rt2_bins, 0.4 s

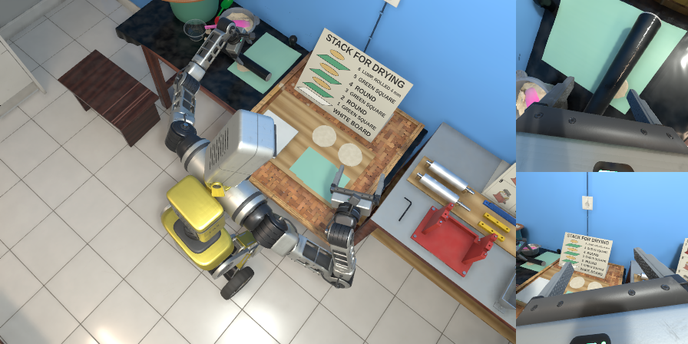R 340 -302 429, 92 40 -7, 40 -86 31, 110. L 584 478 87, 39 -12 -91, -86 -40 -31, 96. Base. Camera -215 -386 1471, 29 26 -92, 73 -68 4

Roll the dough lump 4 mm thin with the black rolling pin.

0 128 128 128 128 128 128 0 136 128 140 64 77 197 18 128 128 128
